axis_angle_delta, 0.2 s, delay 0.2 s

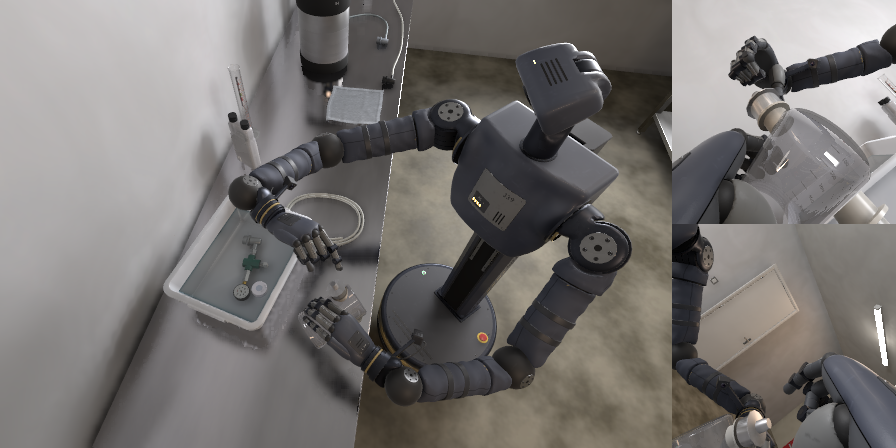R 571 -73 1245, -2 71 -70, -39 64 66, 47, tips 15 4 124, 15 89 126, 6 44 74, -10 41 66, -22 39 60. L 604 -21 1115, 21 -77 -59, -14 58 -80, 73, tips 16 -2 124, 21 -88 125, 4 -90 125, -12 -92 121, -27 -89 109. Camera 762 237 1945, -32 -45 -83, -82 57 1

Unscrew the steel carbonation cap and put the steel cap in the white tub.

right position: -5.6 1.4 -0.5; rotation: -0.46 -0.18 -0.87 21.5; gripper: 4.7; thumb: 0.0 0.0 0.0; index: 0.0 0.0 0.0; middle: 0.0 0.0 0.0; ring: 0.0 -0.1 0.0; little: 0.1 0.0 0.0
left position: -0.5 2.4 3.5; rotation: 0.33 -0.90 0.28 38.7; gripper: 5.8; thumb: 0.0 -3.5 -0.3; index: 0.0 1.8 -0.1; middle: 0.0 0.9 -0.1; ring: 0.0 0.4 0.0; little: -0.1 0.0 0.0
